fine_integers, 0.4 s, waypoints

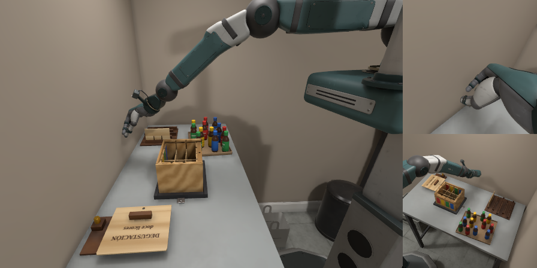R 375 738 954, -28 54 -79, 91 40 -5, 6, tips 15 32 125, 15 62 125, 7 44 74. Base. Camera -337 581 1254, 89 -17 -42, -20 -98 -1
37487,73821,95431,-14051,-21092,-4135,613,1514,3164,12457,1535,6158,12545,660,4395,7383,0,0,0

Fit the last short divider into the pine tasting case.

49305,66028,92971,-15824,-19420,-5780,625,1510,3087,12466,1530,6166,12544,658,4396,7395,0,0,14
